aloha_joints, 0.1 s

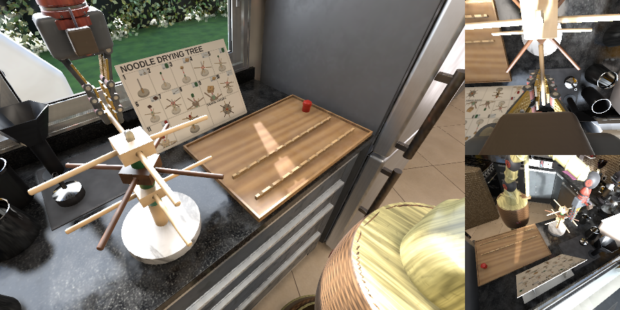R joints -33 24 14 69 0 72 -150, 598 368 284, 1 -1 -100, -6 100 -1, 9. Torso joints 262. Camera 115 404 536, 61 -43 -67, -58 -81 -1
[-0.577, 0.420, 0.238, 1.213, -0.009, 1.262, -2.619, 0.07, 0.262]

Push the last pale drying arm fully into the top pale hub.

[-0.578, 0.414, 0.242, 1.220, -0.009, 1.257, -2.619, 0.00, 0.262]
